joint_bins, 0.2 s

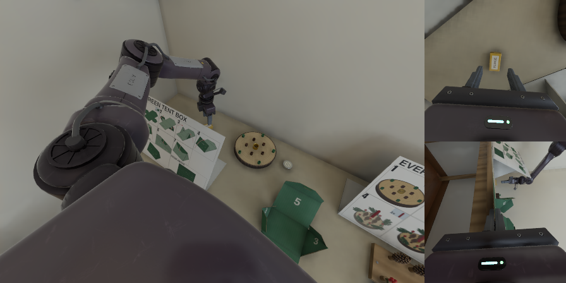R joints -10 53 -69 78 25 62 -60, 233 -153 0, 41 91 0, 0 0 100, 1. L joints 86 53 -120 58 -60 15 75, 522 485 79, 0 0 -100, -41 -91 0, 56. Torso joints 816. Base. Camera 106 51 717, 42 40 -82, 69 -72 0

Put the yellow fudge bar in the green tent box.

128 128 128 128 128 128 128 0 113 121 130 116 139 130 128 130 128 128 128 128
